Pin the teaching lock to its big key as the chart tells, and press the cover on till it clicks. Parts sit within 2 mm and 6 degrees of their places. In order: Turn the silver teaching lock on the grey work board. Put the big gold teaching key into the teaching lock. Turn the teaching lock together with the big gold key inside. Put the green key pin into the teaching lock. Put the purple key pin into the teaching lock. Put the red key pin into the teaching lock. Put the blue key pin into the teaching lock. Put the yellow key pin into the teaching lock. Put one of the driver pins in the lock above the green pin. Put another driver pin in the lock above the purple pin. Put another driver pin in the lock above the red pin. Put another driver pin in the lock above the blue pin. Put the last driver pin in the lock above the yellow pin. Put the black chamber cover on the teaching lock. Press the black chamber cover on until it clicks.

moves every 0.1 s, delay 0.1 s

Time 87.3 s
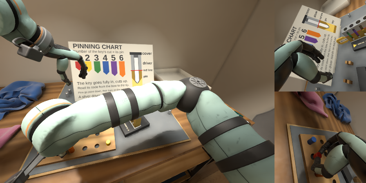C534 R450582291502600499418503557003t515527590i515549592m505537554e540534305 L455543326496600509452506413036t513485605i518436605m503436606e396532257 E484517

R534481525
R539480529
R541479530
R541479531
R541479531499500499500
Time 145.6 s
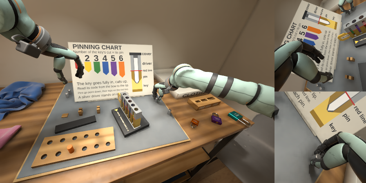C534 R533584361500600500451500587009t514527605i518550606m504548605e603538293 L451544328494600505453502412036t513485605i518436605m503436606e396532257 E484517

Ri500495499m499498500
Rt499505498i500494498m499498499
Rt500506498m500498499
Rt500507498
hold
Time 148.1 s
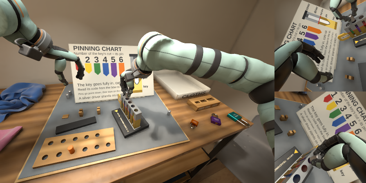C534 R495559335500600499439500579007t512528604i518548605m503548605e582525300 L451545329495600505453502412036t513485605i518436605m503436606e396533258 E484517

R501503498
R501504499501500499500
R501504499
R500504499
R500503499
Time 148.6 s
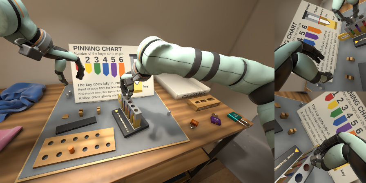C534 R495562335501600501439499579007t512528604i518548605m503548605e583526301 L451545329495600505453502412036t513485605i518436605m503436606e396533258 E484517

R500501499
hold
hold
Rt499497500i500505500m500504500
Rt499495500i500509500m500507500
Rt499494500i500509500m500509500
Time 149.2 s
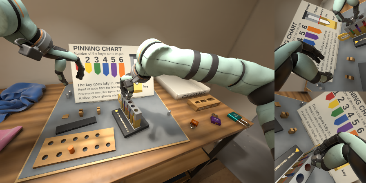C534 R495562335501600501439499579011t511527604i518550605m503550605e583526301 L451545329495600505453502412036t513485605i518436605m503436606e396533258 E484517

R501499498t500497500i500504500m500503500
Rt500501500i500498500m500498500
Ri499496500m500496500
R500498499t501502500
hold
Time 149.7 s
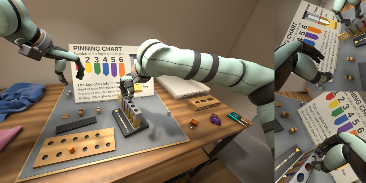C534 R496563335501600501439499579016t511524604i518554605m503552605e583526301 L451545329495600505453502412036t513485605i518436605m503436606e396533258 E484517

Rm500499500
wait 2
R500490499t501495500i500506500m500508500
R502483500t501494500i500507500
R511487500
R523496502
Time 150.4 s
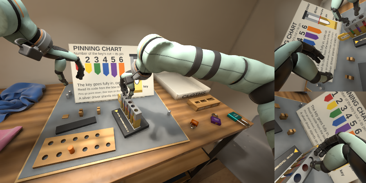C534 R496558335501600501439499579025t512521604i517558605m503558605e584524300 L451545329495600505453502412036t513485605i518436605m503436606e396533258 E484517

R537507504
R547516505
R551520505
R551520505499500500500
R549520505
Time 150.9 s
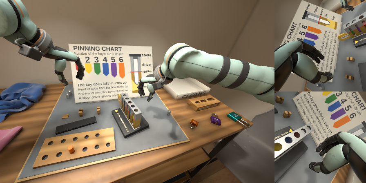C534 R519566338500600501439499579028t512519604i517560605m503559605e605530289 L451545329495600505453502412036t513485605i518436605m503436606e396533258 E484517

R549520504
R545518504
R539516504499500500500
R525515502
R510513500
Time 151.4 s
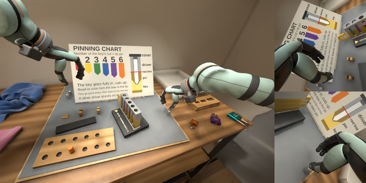C534 R544577341499600500439500579028t512519604i517560605m503559605e617533277 L451545329494600505453502412036t513485605i518436605m503436606e396533258 E484517

R502507499
R500501499
hold
hold
R499503498
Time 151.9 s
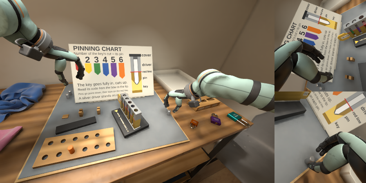C534 R545580341500600500439500579028t512519604i517560605m503559605e618533276 L451545329494600505453502412036t513485605i518436605m503436606e396533258 E484517

R499509498
R499511498
R499509498
R499505499
hold
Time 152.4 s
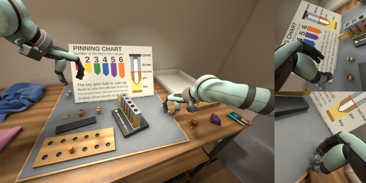C534 R545586340500600500439500579028t512519604i517560605m503559605e618535277 L451545329494600505453502412036t513485605i518436605m503436606e396533258 E484517

R500498499
hold
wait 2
Rt501509500i500491501m500489500
hold
Ri500491500
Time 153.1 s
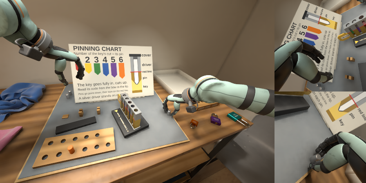C534 R545586341500600500439500579015t513525604i518554606m503552606e618535277 L451545329494600505453502412036t513485605i518436605m503436606e396533258 E484517

hold
hold
Rt500503500i500497499
Rt500504500
Rt500505500i500496499
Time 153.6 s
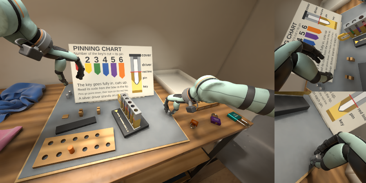C534 R545585341500600500439500579009t513527605i518549605m503549605e618535277 L451545329494600505453502412036t513485605i518436605m503436606e396533258 E484517

Rt500506499m500499500
Rt500506498i500496498m501498500
Rt500506497m501497499
hold
R499497498
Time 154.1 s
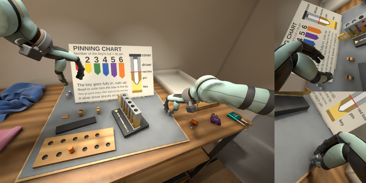C534 R545586341500600500439500579008t513528604i518549605m504548606e618535277 L451545329494600505453502412036t513485605i518436605m503436606e396533258 E484517

R499491498
R498484499
R492479497
R482477495
R471477492
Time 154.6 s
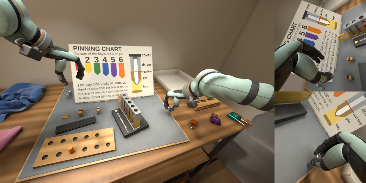C534 R541578340500600500439500579008t513528604i518549605m504548606e616533279 L451545329494600505453502412036t513485605i518436605m503436606e396533258 E484517

R462477490e478494522
R457477489
R457477489
R457476489
R458477488
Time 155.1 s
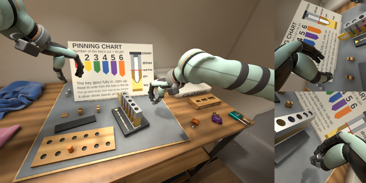C535 R519564333500600500439500579008t513528604i518549605m504548606e603528289 L451543328494600505453502412036t513485605i518436605m503436606e396532257 E484517

R458477488
R459479489
R467485491
R478492494
R489500496
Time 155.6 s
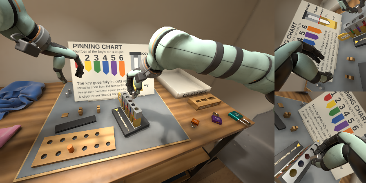C535 R500556329500600500439501579008t513528604i518549605m504548606e587522297 L451543328495600505453502412036t513485605i518436605m503436606e397532257 E484517

R497505498
hold
R501500499
hold
hold
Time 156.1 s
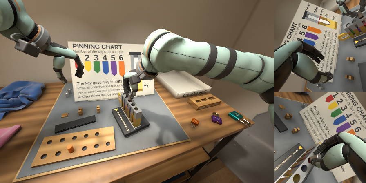C535 R499557329500600500439500579008t513528604i518549605m504548606e586523298 L451543328495600505453502412036t513485605i518436605m503436606e396532257 E484517

R500500498503500499500
R500502497506500498500
R500503497506500498500
R500504498504500499500
R500505498
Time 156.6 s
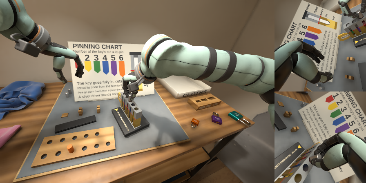C534 R499559328502600508439495579008t513528604i518549605m504548606e586523298 L451543328495600505453502412036t513485605i518436605m503436606e396532257 E484517

R500505499501500500500
hold
hold
hold
Rt499496500i500507499m500504500
Rt499494500i500509500m500506500
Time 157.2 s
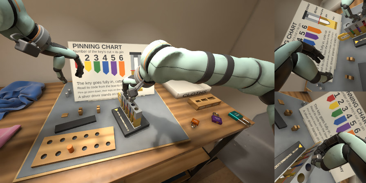C534 R499561328502600508439495579008t513528604i518549605m504548606e586524298 L451543328495600505453502412036t513485605i518436605m503436606e396532257 E484517

Rt499493500i499509499m500507500
R500499499t499498500i500502500m500502500
Rt500501500i500497501m500498500
Rt500503500i500495501
Ri500496501
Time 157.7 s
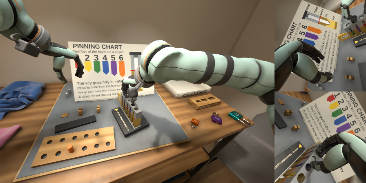C534 R499561329502600508439495579018t512524604i518555605m504553606e586524298 L451543328495600505453502412036t513485605i518436605m503436606e396532257 E484517

hold
hold
hold
R501490499t500497501i500504500m500504500 L498491501500496500500t500497500i500503500m500503500
R502481501t500494501i500507500m500508500 L494485506500492499500t500495500m500502500
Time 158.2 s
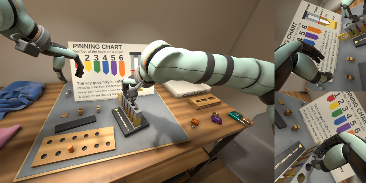C535 R499560329502600509439495579016t512525604i518553605m504553605e587523298 L451542329495600505455502411035t513485605i518437605m503437606e397531257 E484517

R506476510497498500500 L486489516500489499500t501483496i500510498m500506498
R512476523494494500500 L477496526500486500500t500498500i500502500m500502500
R517478536491492501500 L472499533500484499500t501489497i500508498m500506499
R521480543490491501500 L469499536500483499500t499506502i500497501m500499501
R518484535492492501500 L469499536501483499500t499506501
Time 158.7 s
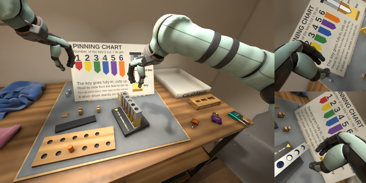C535 R506548343501600495430504571027t512520605i518559605m504560606e586524298 L438539344496600502481501402017t514473603i518445604m503443605e403528262 E484517

R512488523495494501500 L469498536501483500500
R506493510498497500500 L468498535501482500500
R502497501 L470500534501482500500
L476509527501483500500
L483520518501483500500
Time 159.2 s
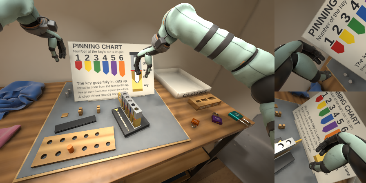C535 R509545350501600490426507567027t512520605i518559605m504560606e584524299 L422541363498600500514500401028t512481604i518440605m503440605e423525271 E484517

L490531509501483501500
L496540501501483501500e480523501
L498546498501483499500
L499548496500483499500
L501543497500485499500
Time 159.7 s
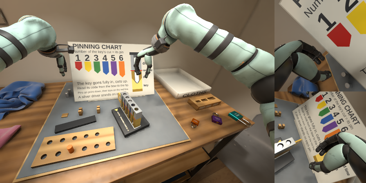C534 R509545350501600490426507567027t512520605i518559605m504560606e584524299 L419564366499600500545500411028t512481604i518440605m503440605e419535272 E484517

L501537498500487499500
L501529497500491499500
L500520497500496499500
L500510497
L500502497
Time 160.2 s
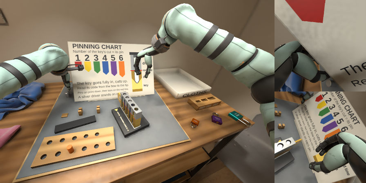C535 R509545350501600490426507567027t512520605i518559605m504560606e584524299 L419579366500600500557499418028t512481604i518440605m503440605e418542273 E484517

hold
hold
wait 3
L499498496
hold
hold
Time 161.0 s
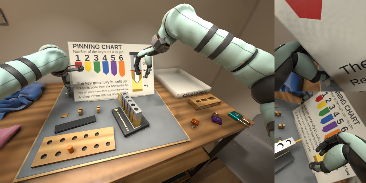C535 R509545350501600490426507567027t512520605i518559605m504560606e584524299 L419579366500600500557499418028t512481604i518440605m503440605e417542272 E484517

L499504498
L499509499501499501500
L498511499
L499510499
L500505498
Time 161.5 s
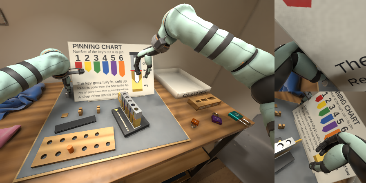C535 R509545350501600490426507567027t512520605i518559605m504560606e584524299 L418583366499600500557501418028t512481604i518440605m503440605e417545272 E484517

L500500498
hold
hold
Lt501493500i500506500m500505500
Lt501491500i500510500m500511500
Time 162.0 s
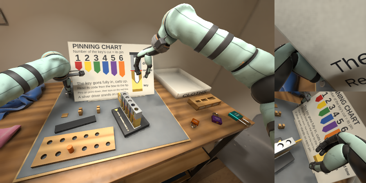C534 R509545350501600490426507567027t512520605i518559605m504560606e584524299 L418584366499600500557501418026t513480604i518442606m503441606e417545273 E484517

Li500510500m500511500
hold
hold
Lt500497500
Lt500495500i500502499m501502499
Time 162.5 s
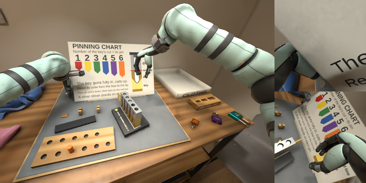C534 R509545350501600490426507567027t512520605i518559605m504560606e584524299 L418584366499600500557501418010t513473605i518451606m503451606e417545273 E484517

Lt500494499m501503498
Lt500493499
Li500502499m500504498
Lt499492498
Lt499492497
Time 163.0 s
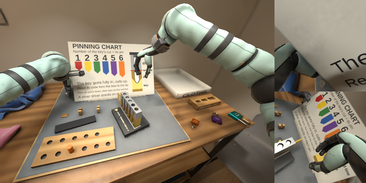C535 R509545350501600490426507567027t512520605i518559605m504560606e584524299 L418584366499600500557501418008t514472605i518451605m504452605e417545273 E484517

L500497497t499493496
L500489497
L501480495
L503474486
L506471476500501500500e480484488
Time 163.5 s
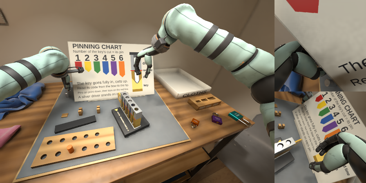C535 R509545349501600490426507567027t512520605i518559605m504560606e584524299 L419577364499600500557501418007t513471604i518451605m504452605e414542271 E484517

L508468465500502499500
L510466457499502499500
L511465455499502500500
L513466456499502500500
L518470460498502499500
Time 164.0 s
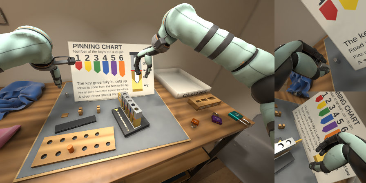C534 R509545350501600490426507567027t512520605i518559605m504560606e584524299 L425560343499600502554502416007t513471604i518451605m504452605e399530259 E484517

L524475466498502499500
L537484477498502500500
L548493486499502500500
L554497490499502499500
L556498491499502499500
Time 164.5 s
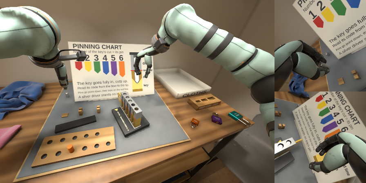C535 R509545350501600490426507567027t512520605i518559605m504560606e584524299 L446553331500600500551500414007t513471604i518451605m504452605e404522260 E484517

L556498491499502500500
L554498491500502500500
L554498491500502499500
L554498492500502499500
L554498492500503500500
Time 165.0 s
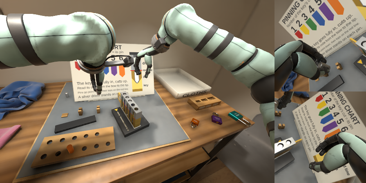C534 R509545350501600490426507567027t512520605i518559605m504560606e584524299 L477553327500600500548500412007t513471604i518451605m504452605e424515267 E484517

L554498491
L549498492501502499500
L541499493501502499500
L525503495
L510506497500501499500
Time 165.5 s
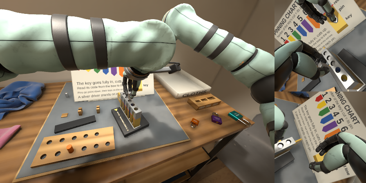C534 R509545350501600490426507567027t512520605i518559605m504560606e583524299 L501554324500600500545500411007t513471604i518451605m504452605e444513270 E484517

L502509498
L499509498
L499504498
hold
hold
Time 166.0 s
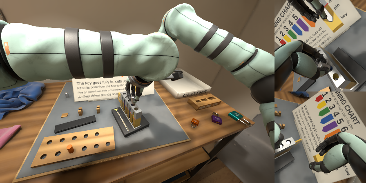C535 R509545350501600490426507567027t512520605i518559605m504560606e583524299 L502558324500600499544499410007t513471604i518451605m504452605e444514270 E484517

hold
L499499499
hold
L499499499
L498499500
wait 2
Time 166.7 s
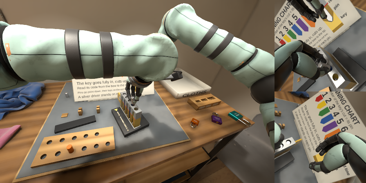C535 R509545350501600490426507567027t512520605i518559605m504560606e583524299 L502558324500600499544499410007t513471604i518451605m504452605e444515271 E484517

hold
L500498498502500502500
L501499497505500505500
L502499496507500508500
L502499496508500510500e511500500
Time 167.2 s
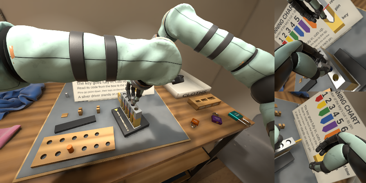C535 R509545350501600490426507567027t512520605i518559605m504560606e584524299 L502558324493600506544508411007t513471604i518451605m504452605e446513270 E484517

L501499497508500508500
L501499497506500506500
hold
hold
hold
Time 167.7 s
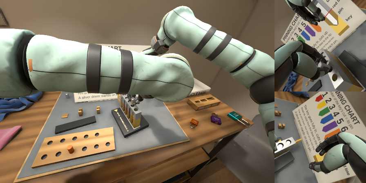C534 R509546350501600490426507567027t512520605i518559605m504560606e583525300 L502559324484598514543520412007t513471604i518451605m504452605e449513270 E484517

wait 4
L500498498
hold
hold
L499498498
hold
L499500499
L498503499
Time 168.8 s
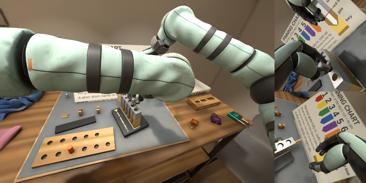C534 R509546350501600490426507567027t512520605i518559605m504560606e583525300 L502559324484598514543520412007t513471604i518451605m504452605e449513270 E484517

L498505499
L499506499
L499505498
L499502498
Lt498500501i500500501m500501500
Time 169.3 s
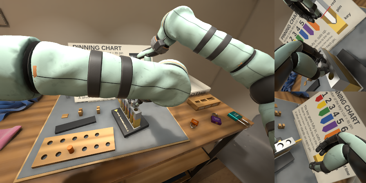C534 R509546350501600490426507567027t512520605i518559605m504560606e583525300 L502562324484598514543520412007t513471603i518451605m504452605e449514271 E484517

Lt498501502
Lt498502503i499502500m500502500
Lt497502502i499504499m500504499
Lt497503501i499505498m500505498
Lt497504500i499506497m500507497
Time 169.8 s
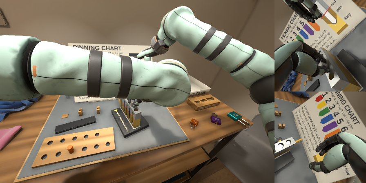C534 R509546350501600490426507567027t512520605i518559605m504560606e583525300 L502562324484598514543520412007t513471606i517450606m503451606e449514271 E484517

Lt497505499i500505497m501507496
R499498499 Lt497505497i500505497m501507495
Lt498503496i501504498
Lt498500497i501501500m501504497
Lt499496499i501498502m500501499
